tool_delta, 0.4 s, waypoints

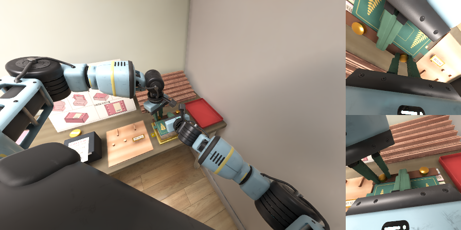R -18 442 420, -40 36 84, 90 -2 43, 0. L -74 443 402, -1 100 2, -66 1 -75, 21. Base. Head 22 47. Camera 516, 0 73 69, 100 0 0

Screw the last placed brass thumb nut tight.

R466505511499490501500 L498499521501500500479 B500500500 E499500
